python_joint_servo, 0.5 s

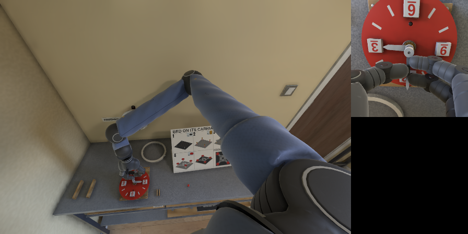R joints 86 22 -111 115 -71 -12 117, 583 -11 65, 0 0 -100, 44 90 0, 0, tips 0 -13 159, 15 9 161, -15 9 160. Torso joints 791. Base. Camera 132 -46 838, 67 -38 -63, -49 -87 0
arm.servo_j([1.509, 0.380, -1.942, 2.003, -1.231, -0.216, 2.051])
arm.gripper.move(0.000)
arm.move_thumb(0.000, -0.013, 0.159)
arm.move_index(0.015, 0.009, 0.161)
arm.move_middle(-0.015, 0.009, 0.160)
torso.move(0.791)
base.move(0.000, 0.000, 0.000)

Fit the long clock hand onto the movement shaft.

arm.servo_j([1.505, 0.380, -1.943, 1.999, -1.229, -0.219, 2.047])
arm.move_thumb(0.000, -0.010, 0.157)
arm.move_index(0.015, 0.005, 0.159)
arm.move_middle(-0.015, 0.007, 0.160)
